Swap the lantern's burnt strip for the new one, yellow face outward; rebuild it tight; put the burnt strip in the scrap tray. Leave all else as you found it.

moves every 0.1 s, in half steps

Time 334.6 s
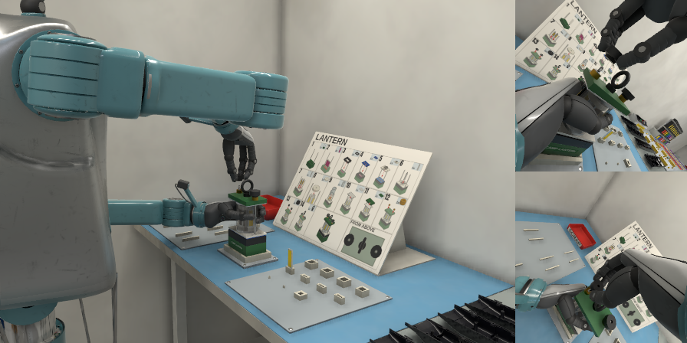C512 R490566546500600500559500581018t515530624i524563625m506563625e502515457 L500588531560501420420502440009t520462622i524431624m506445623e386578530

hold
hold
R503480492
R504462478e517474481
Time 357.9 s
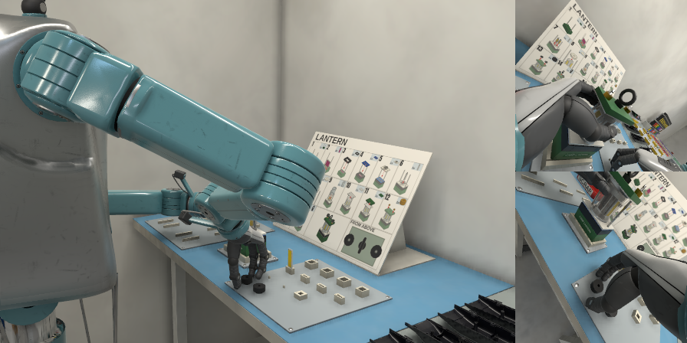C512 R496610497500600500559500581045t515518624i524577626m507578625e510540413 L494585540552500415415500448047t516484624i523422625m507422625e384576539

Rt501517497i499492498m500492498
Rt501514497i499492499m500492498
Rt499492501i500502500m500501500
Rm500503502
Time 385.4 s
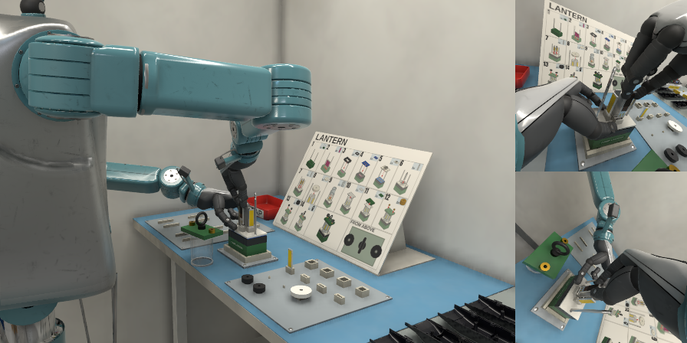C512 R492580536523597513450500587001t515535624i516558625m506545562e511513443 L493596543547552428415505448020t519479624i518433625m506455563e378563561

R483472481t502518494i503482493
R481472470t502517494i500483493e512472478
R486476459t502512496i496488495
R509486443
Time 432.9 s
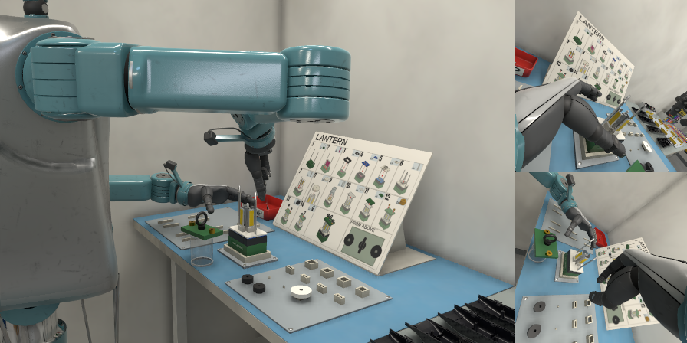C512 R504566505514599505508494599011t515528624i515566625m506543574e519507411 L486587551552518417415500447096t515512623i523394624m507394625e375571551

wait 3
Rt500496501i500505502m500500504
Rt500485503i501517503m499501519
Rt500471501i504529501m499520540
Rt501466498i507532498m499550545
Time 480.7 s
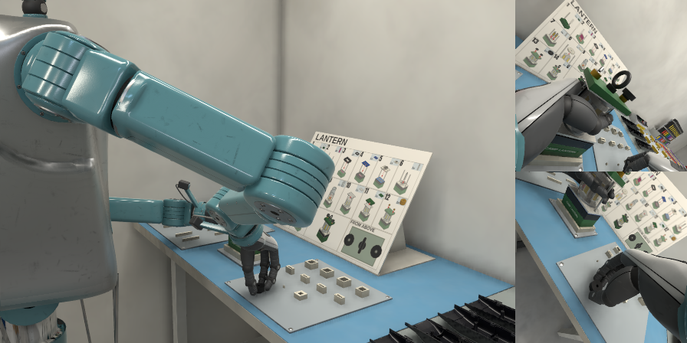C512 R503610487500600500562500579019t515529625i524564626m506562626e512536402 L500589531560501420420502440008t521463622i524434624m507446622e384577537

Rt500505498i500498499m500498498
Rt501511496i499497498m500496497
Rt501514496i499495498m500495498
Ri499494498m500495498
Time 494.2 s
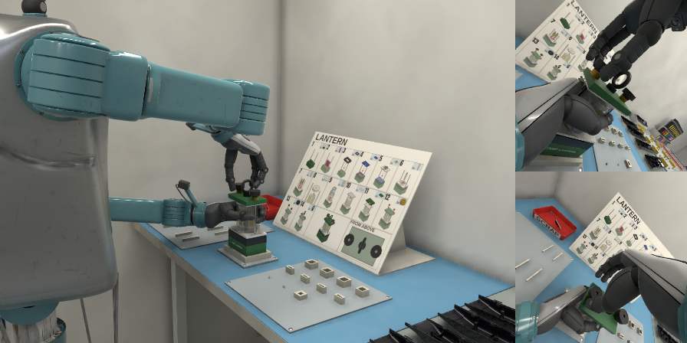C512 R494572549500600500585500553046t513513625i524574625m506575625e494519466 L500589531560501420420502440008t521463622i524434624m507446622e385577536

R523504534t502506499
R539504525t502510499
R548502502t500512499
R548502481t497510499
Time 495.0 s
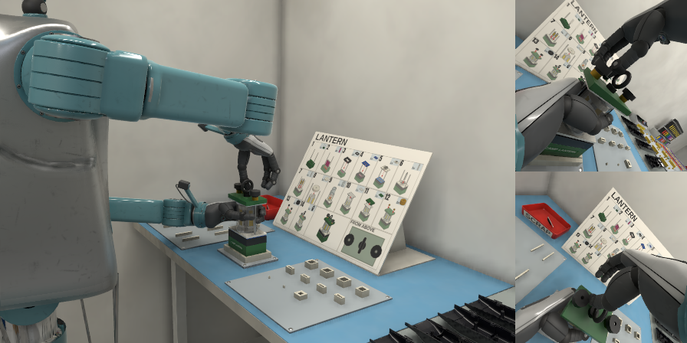C512 R500573547500600501585500553036t514523624i524574625m506575625e498519462 L500589531560501420420502440008t521463622i524434624m507446622e384577536

R465500506
R468502519t502496501
R482502534t505496500
R497502542t508499500
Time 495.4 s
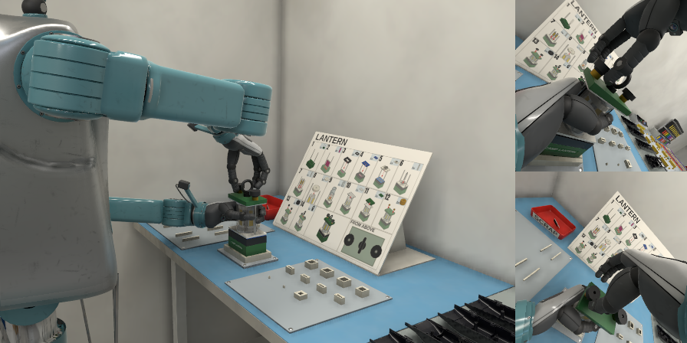C512 R494573549500600500585500553046t508513624i524574625m506575625e494519465 L500589531560501420420502440008t521463622i524434624m507446622e384577537

R518502537t510504500
R536500526t508510500
R548500504t504513500
R549502484t499512500
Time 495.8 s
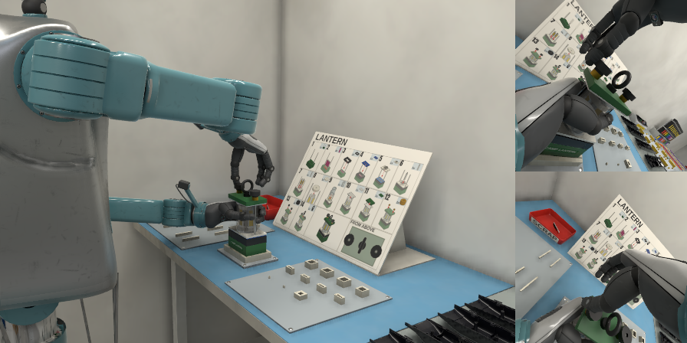C512 R498572554500600500585500553044t523515624i524574625m506575625e491519468 L500589531560501420420502440008t521463622i524434624m507446622e385577536

R530504466t495509499
R503504458t493503500e536498465
R476502472t495498500
R463502490
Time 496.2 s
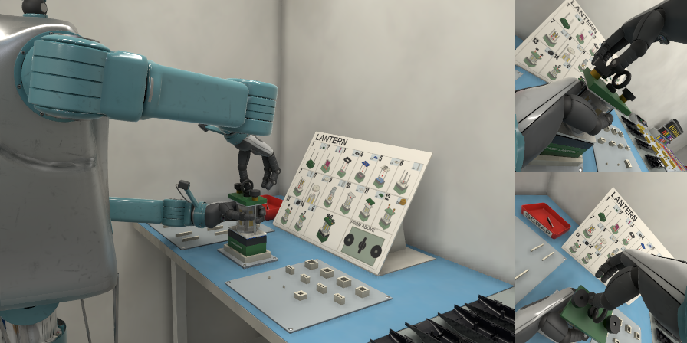C512 R501573547500600500585500553035t518524624i524574625m506575625e498518462 L500589531560501420420502440008t521463622i524434624m507446622e384577536

R462502508t498494500
R465502517t501492501
R470500511t504493501
R474498500t508495501
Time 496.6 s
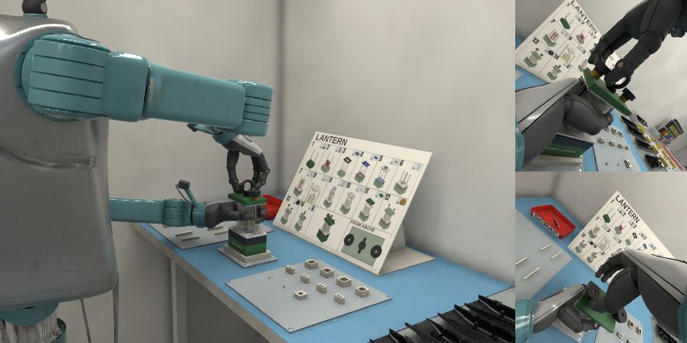C512 R494573547500600500585500553041t508518624i524574625m506575625e496519464 L500589531560501420420502440008t521463622i524434624m507446622e384577536

R487498496t507499500
Rt502501500
Rt500502500
Rt499502500
Rt499502500
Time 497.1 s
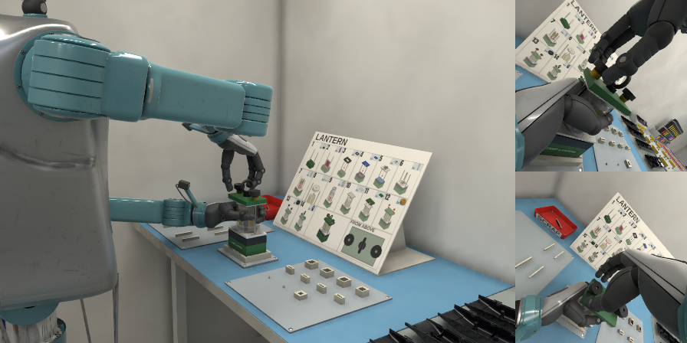C512 R492572546500600500585500553042t516518624i524574625m506575625e496519464 L500589531560501420420502440008t521463622i524434624m507446622e384577536

hold
R502502502500494500500t499503500i500498500m500498500
R500502502500466500500t500505500i500496500m500496500
R500502500500434500500i500496500m500496500e539492460
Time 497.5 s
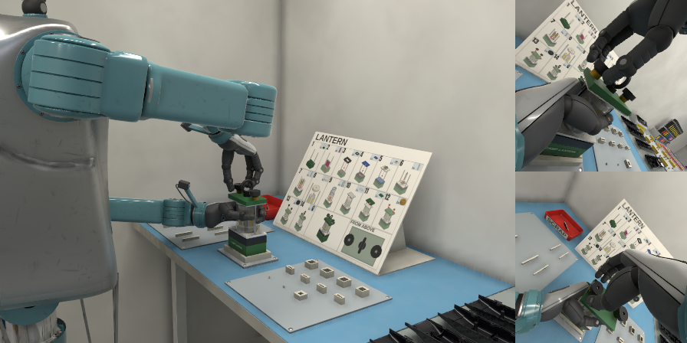C512 R491572547500600500575500566036t515522624i524572625m506572625e497519462 L500589531560501420420502440008t521463622i524434624m507446622e384577536

R500500500500416500500t500504500i500496500m500496500
R500500500500412502500t500504499i500499500m500499500
R500500500500412502500t500501500i500499500m500499500
R500500500500420500500t500503500i500499500m500499500
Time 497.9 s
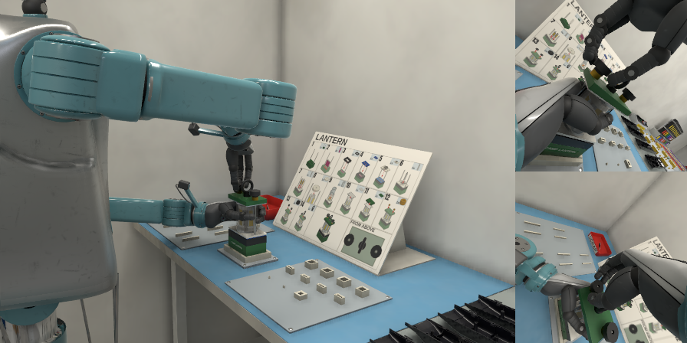C512 R491572546500600500523500597030t515525624i524569625m506570625e505518453 L500589531560501420420502440008t521463622i524434624m507446622e384577537

R502500502502448500500t500508498i499496499m500496499
Rt500501500i500499500m500499500
Rt500497501
Ri500502501
hold
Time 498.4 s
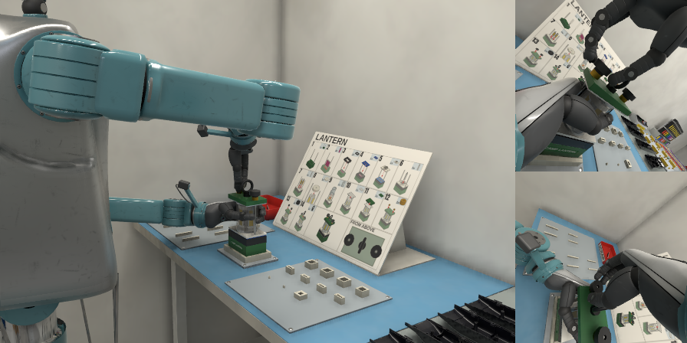C512 R491572546500600501507499600029t515524625i524569626m506569625e506518451 L500589531560501420420502440008t521463622i524434624m507446622e384577536

hold
hold
R500504500
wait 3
Rt500507500i500494500m500496501
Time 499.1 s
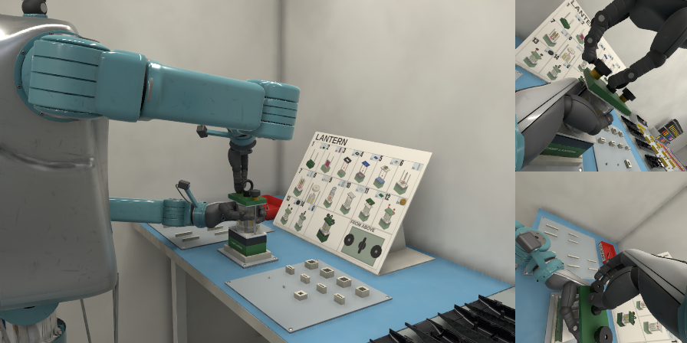C512 R490572546500600501508499600029t515525625i524569626m506568625e506519451 L500589531560501420420502440008t521463622i524434624m507446622e384577536

hold
Rt500507500i500494500m500495500
Rt500501500i500494500m500494500
Rt500503499i500498499m500498499
Rt501513496i499495498m500495498
Rt502523492i498491496m500491495
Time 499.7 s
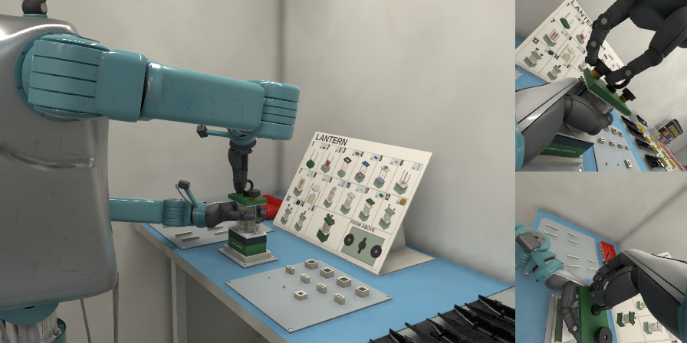C512 R491572546500600501508499600020t515529625i524563626m506564626e506519451 L500589531560501420420502440008t521463622i524434624m507446622e384577536

Rt503528489i498487495m499488494
hold
hold
R502500502498532500500i498488496
R502500502498564500500t502526490m500489496e489490518
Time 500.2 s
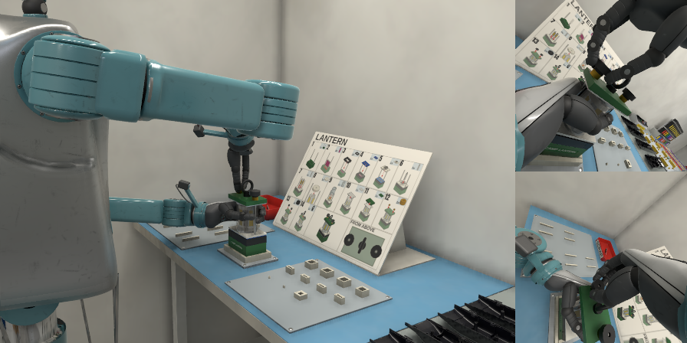C512 R490572546500600499522501598016t515532624i525562625m505563625e506519452 L500589531560501420420502440008t521463622i524434624m507446622e384577537

R502500502500578500500
R502500502500580500500
R504500503500582500500
R504500503500582500500e459500550
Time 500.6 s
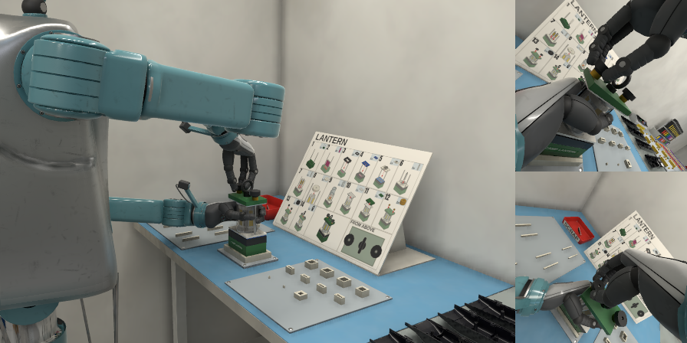C512 R490572546500600500571500570016t514532624i525562625m506563625e500519459 L500589531560501420420502440008t521463622i524434624m507446622e385577536

R504500503500582500500
R504500503500580500500t505525490m500488495
R504500501500580500500
R502500500500576500500
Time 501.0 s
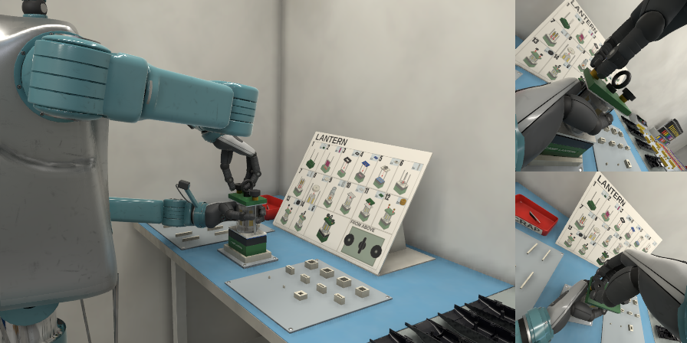C512 R490572546499600500596501526016t514532624i525562625m506563625e489520470 L500589531560501420420502440008t521463622i524434624m507446622e384577537

R502500500498548498500
R502500500498518498500
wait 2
Rt503513496i498493498m500494498
Rt499500500i500499500m500499500
Rt500499500i500501500m500501500
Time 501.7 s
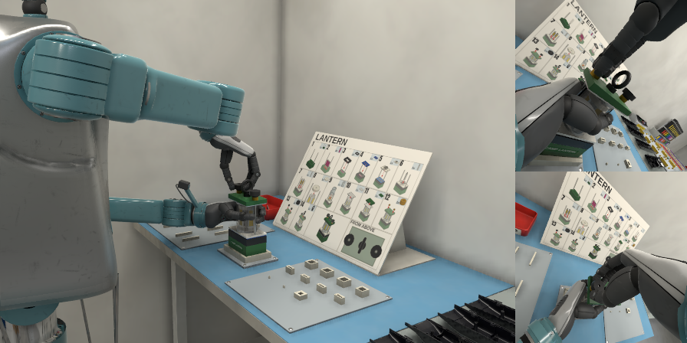C512 R490572546501600500600499505018t514530625i525563625m506564626e483520474 L500589531560501420420502440008t521463622i524434624m507446622e384577537

Rt500499500i500502500m500502500
R502502500500500502500t500499500i500502500m500502500
Rt500498500i500503500m500503500
Rt500493500i499507500m500506500
Rt501494500i499506500m500504500
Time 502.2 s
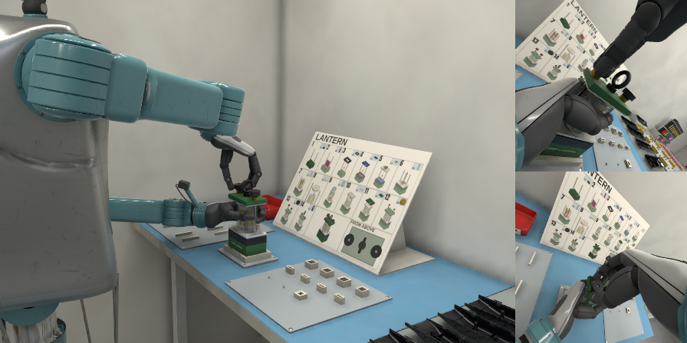C512 R491572546500600500600500505026t514526625i525567625m506568625e483520474 L500589531560501420420502440008t521463622i524434624m507446622e384577537

Rt501496500i499503500
Rt501499500
R502490502500494500500
R502470502500482500500e522478489
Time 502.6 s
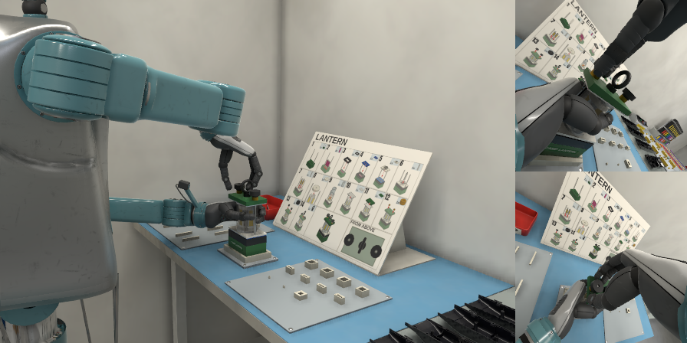C512 R490572546500600500600500505033t515523625i524570625m506570626e484520474 L500589531560501420420502440008t521463622i524434624m507446622e384577537

R504454499500472500500t500501500
R507450493500464500500
R513462484500460500500
R516482474500460502500
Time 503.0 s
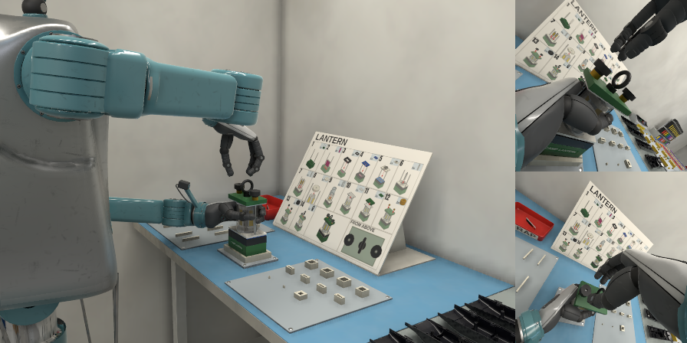C512 R492562544501600500595499530032t515523625i524570625m506570626e493514468 L500589531560501420420502440008t521463622i524434624m507446622e385577536

R521496469500460502500
R524502467500460502500
R524502465500460500500e549494439
R524502465500460500500
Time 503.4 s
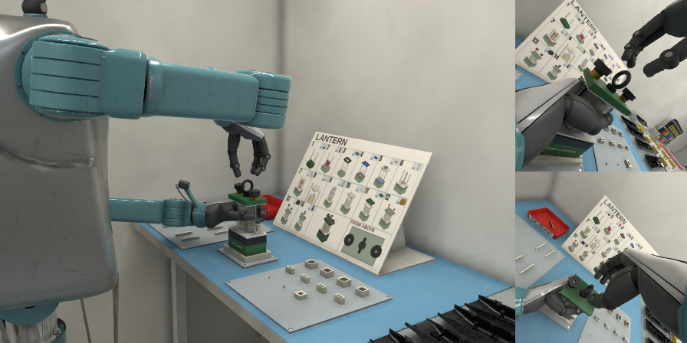C512 R496562537500600500583500556032t515523625i524570625m506570626e504514455 L500589531560501420420502440008t521463622i524434624m507446622e384577536

R524502467500460500500
R521508469498460502500
R516518476498462502500
R510536487500466500500
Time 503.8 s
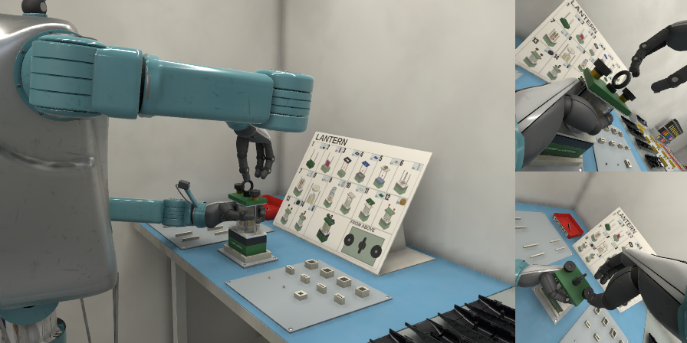C512 R500563531500600500563500578032t515523625i524570625m506570626e511515443 L500589531560501420420502440008t521463622i524434624m507446622e385577536

R507546495500472500500
R504546501500474500500
R502532502500482502500
R502516502500492502500
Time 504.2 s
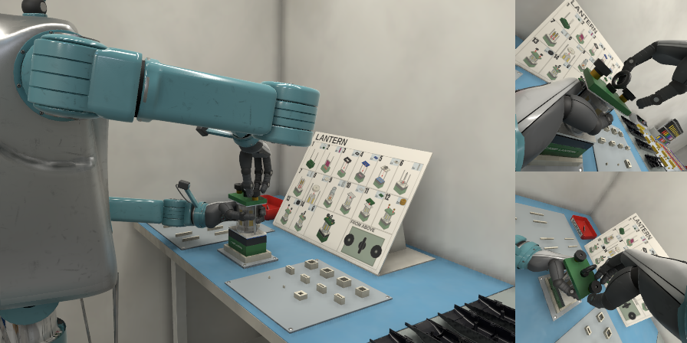C512 R500571530500600500548500588032t515523625i524570625m506570626e512519439 L500589531560501420420502440008t521463622i524434624m507446622e385577536

hold
R502502500500500500500
hold
Rt500504500i500497500m500497500
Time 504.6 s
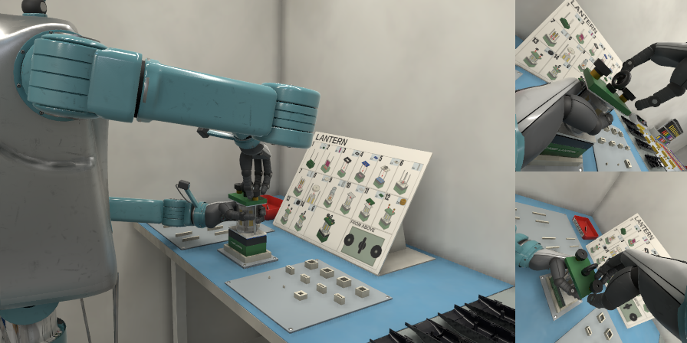C512 R500572530500600500547500588032t515523625i524570625m506570626e512519439 L500589531560501420420502440008t521463622i524434624m507446622e385577536

Rt500506500i500495500m500495500
Ri500495500m500495500
Rt500505500i500495500m500494500
Rt500505500i500494500m500494500
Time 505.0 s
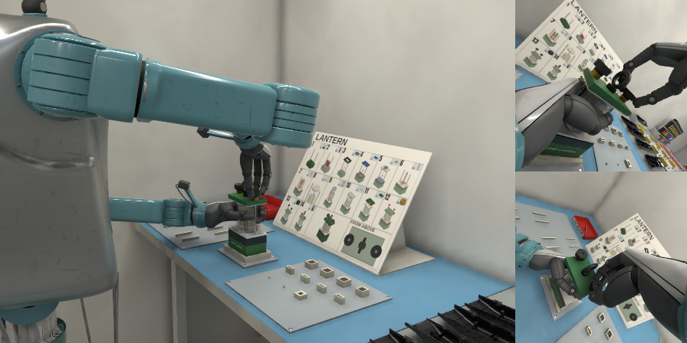C512 R500572530500600500547500588022t515529625i524566626m506565626e512519439 L500589531560501420420502440008t521463622i524434624m507446622e385577536

R502502502t500500499i499499500m500499500
Rt501509497i499495498m500496497
Rt502519493i498491496m499491495
Rt503526490i498487495m499488494
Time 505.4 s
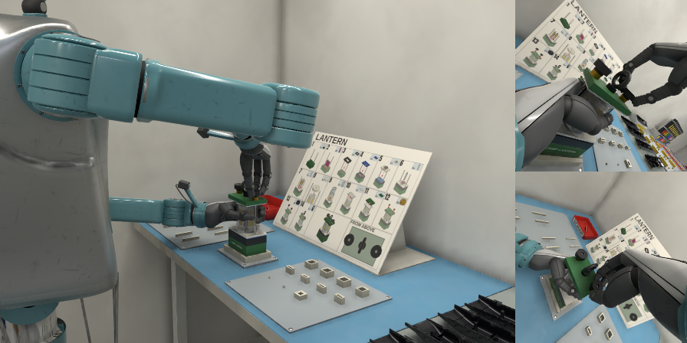C512 R500572530500600500547500588017t515531624i524563625m506562625e512520439 L500589531560501420420502440008t521463622i524434624m507446622e385577536

Rt502525491i498488496
Rt502524491
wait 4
R504498503
hold
hold
R504498503500532500500e492498521
R504498503500564500500
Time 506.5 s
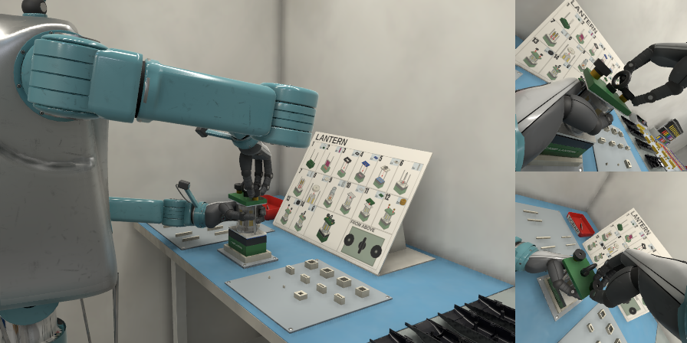C512 R500572530500600500559500580016t515532624i524563625m505562624e512520440 L500589531560501420420502440008t521463622i524434624m507446622e385577536

R503498505500578500500
R506498503500580500500e468506560
R506498503500580498500
R506498503498580498500
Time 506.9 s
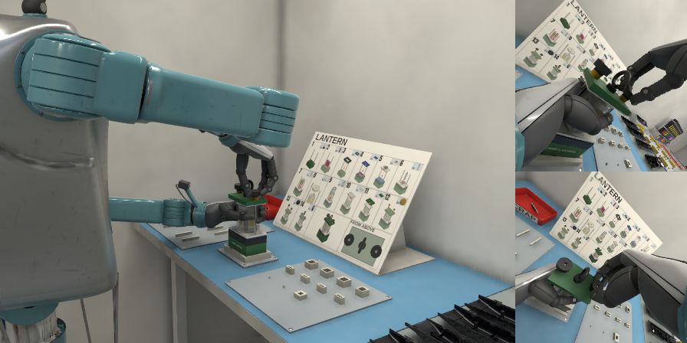C512 R500572530500600500593500536016t514531624i524563625m505562624e505521451 L500589531560501420420502440008t521463622i524434624m507446622e385577536

R504500503498580500500e455498564
R504500501500582500500m500491496e455484562
R506498501500582498500e451474561
R506498501498576498500
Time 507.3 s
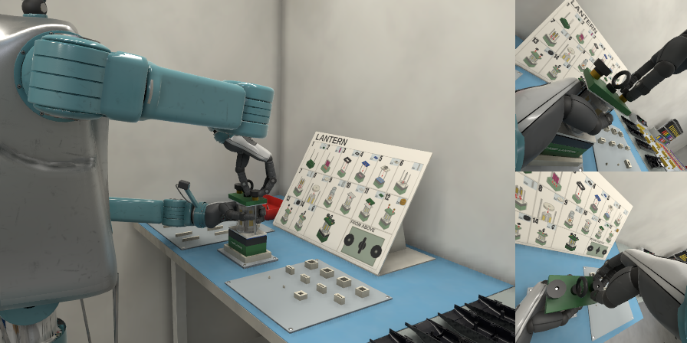C512 R500572531500600500598500480016t513531624i524562625m505562624e496519464 L500589531560501420420502440008t521463622i524434624m507446622e385577536

R504498501498548500500
R504498499500520500500t506524491
R504498499500504500500
hold
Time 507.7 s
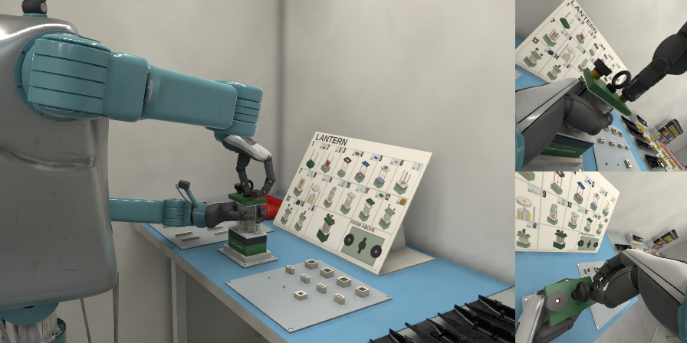C512 R500572530500600500594500466016t513531624i524562625m506562624e491519468 L500589531560501420420502440008t521463622i524434624m507446622e384577536

hold
R502502500500500500500
hold
Rt507524491i497489496
hold
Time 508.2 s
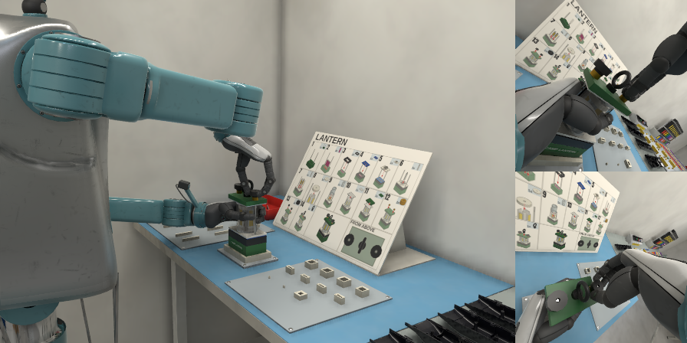C512 R500572530500600501594500466016t513532624i524562625m506562624e491520468 L500589531560501420420502440008t521463622i524434624m507446622e385577536

Rt504515495i498493498m500494498
Rt500503500i500498500m500499500
Rt499499500i501500500m500501500
Rt499499500i500501500m500502500
Rt500499499i500502499
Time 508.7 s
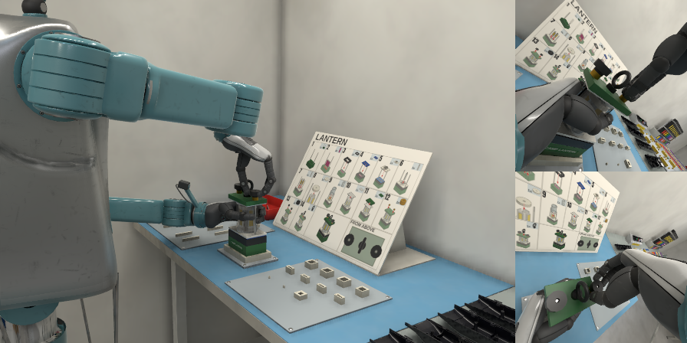C512 R500572530500600500594500466020t513529624i525564625m505563625e491520468 L500589531560501420420502440008t521463622i524434624m507446622e385577536

Rt500498500i500503500m500503500
Rt500497500i500504500m500504500
Rt500497500i500503500m500502500
Ri500501500m500501500
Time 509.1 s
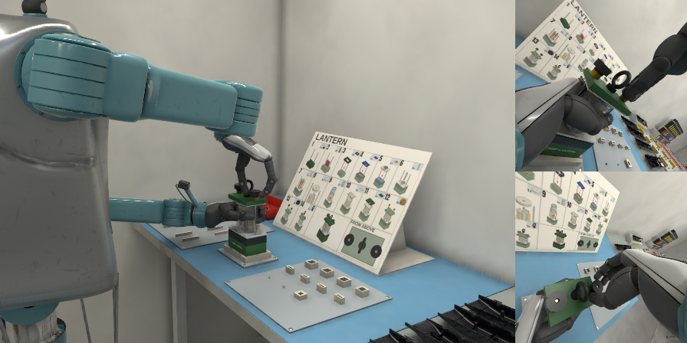C512 R500572530500600500594500466027t513526624i525568625m506567625e491520468 L500589531560501420420502440008t521463622i524434624m507446622e385577536

Rt501499500m501501500
R502500502500486500500t502499500i499500500
R504500503500448500500i499501500
R506500501500416500500m500501500
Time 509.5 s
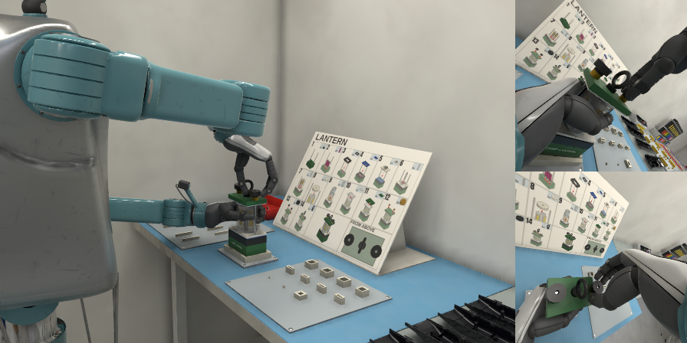C512 R500572531500600500599500489029t515525624i524568625m506568625e495519465 L500589531560501420420502440008t521463622i524434624m507446622e385577536

R506500499500404500500e566482430
R502500500500402500500
R502502500500400502500
R502502500498400502500e547484425
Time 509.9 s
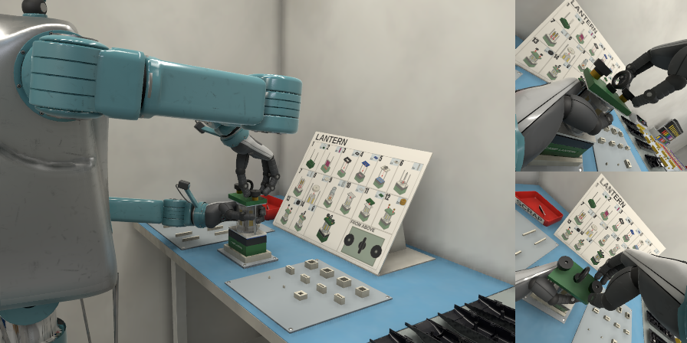C512 R501572530500600500582500557029t515525624i524569625m506569625e507516450 L500589531560501420420502440008t521463622i524434624m507446622e385577536

R502500500500402500500
R502500502500418500500
R504502501502454502500
R504502503502484502500
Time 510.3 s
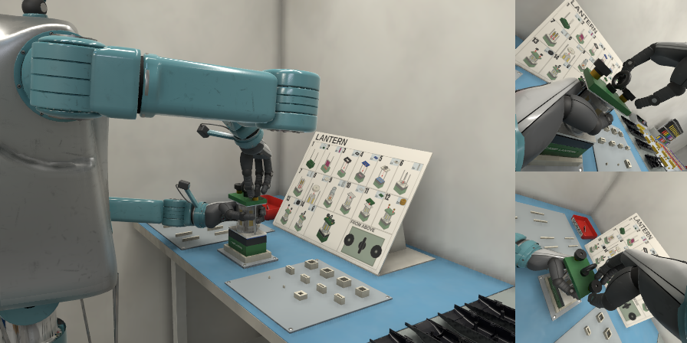C512 R501571530500600500547499588029t515525624i524569625m506569625e513514439 L500589531560501420420502440008t521463622i524434624m507446622e384577536

R502502502
hold
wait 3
R502504500
hold
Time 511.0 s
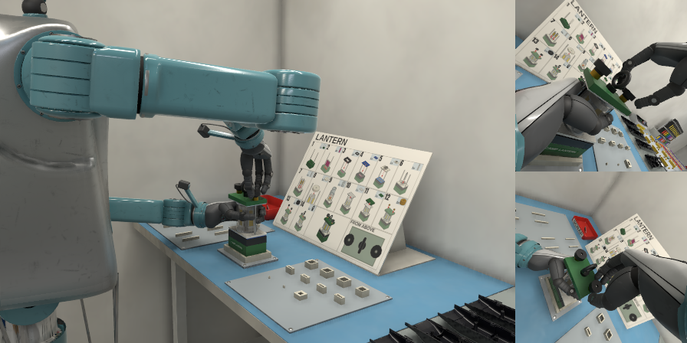C512 R501572530500600501547499588029t515525624i524569625m506569625e513515439 L500589531560501420420502440008t521463622i524434624m507446622e384577536

R502502500498500500500
R502502502
hold
Rt500501500m500499500
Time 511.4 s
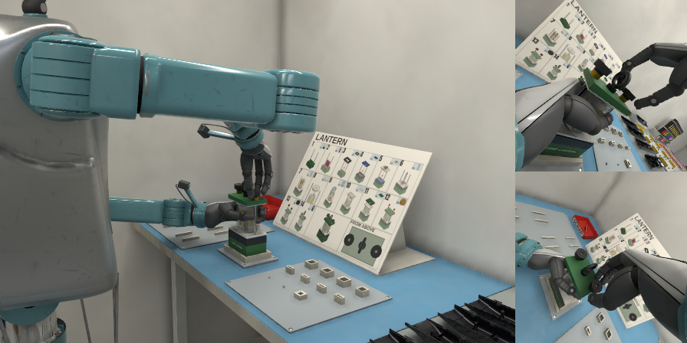C512 R501572530500600500547500588029t515525624i524569625m506569625e513515439 L500589531560501420420502440008t521463622i524434624m507446622e384577536

Rt500504500i500496500m500496500
hold
Rt500504500m500496500
Rt500503500i500496500m500496500
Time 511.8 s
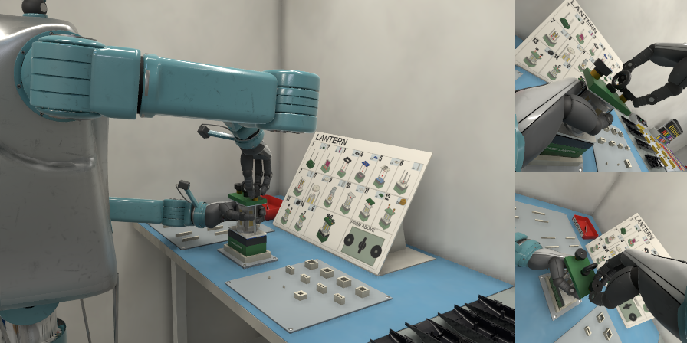C512 R501572530500600500547500588021t515528624i524565625m506564625e513515439 L500589531560501420420502440008t521463622i524434624m507446622e384577536

Rt500503500m500496500
Rt500498500i500501500m500496500
Rt500498500m500496500
Rt501507498i499496499m500498499
Rt502517496i499491498m500494497
Rt501514497i499493499m500496498
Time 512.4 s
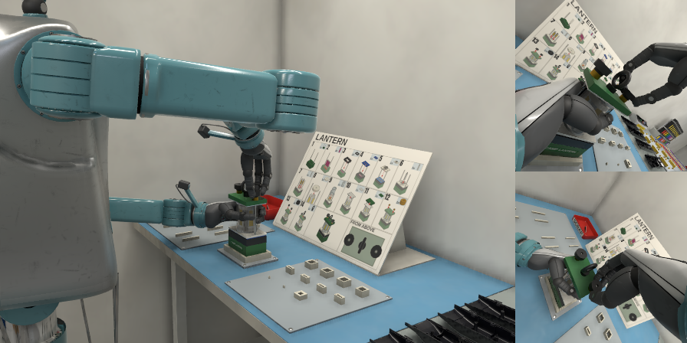C512 R501572530500600500547500588017t515530624i524564625m506561625e513515439 L500589531560501420420502440008t521463622i524434624m507446622e384577536

Rt501513497i499493499m500495498
Rt501515495i499491497m499493497
Rt502516495
Rt502518495i499490497m499492497
Rt502518494
R500502502500512500500t502519494i498489497m500492497
R500502502500542500500
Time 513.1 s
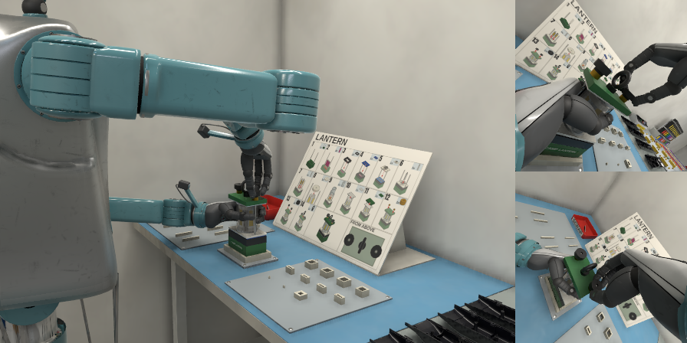C512 R501572530500600500550500587016t515531624i524563625m506560625e513515440 L500589531560501420420502440008t521463622i524434624m507446622e384577536

R500502502500566500500t503520493i498488496m500491496e481504541
R502502502500578500500t504522492i498487496m500490495
R502502502500580500500t506525491m500488495
R502502502500580500500e462508561
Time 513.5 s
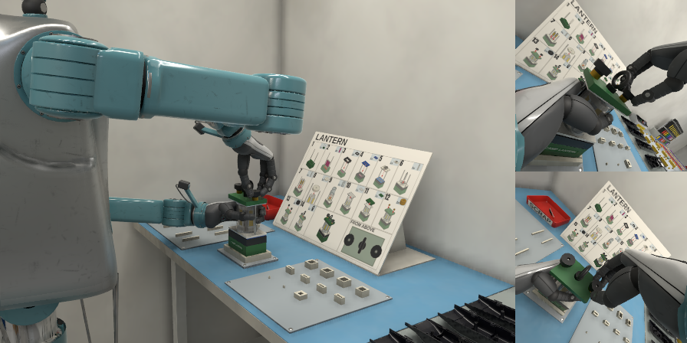C512 R501572530500600500586500551015t512531624i524562625m506560625e508517449 L500589531560501420420502440008t521463622i524434624m507446622e384577536

R502502502500580500500
R502502502500582500500
R504502503498582500500
R504502503498580500500t508526491
